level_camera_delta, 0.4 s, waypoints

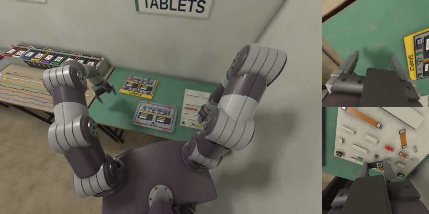R 269 666 315, 1 100 0, 93 -1 38, 43. L -363 635 472, 0 100 1, 75 -1 67, 94. Base. Camera 723, 0 85 52, 100 0 0

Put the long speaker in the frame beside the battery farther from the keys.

R384499522500420502492 L500500500 B500500500
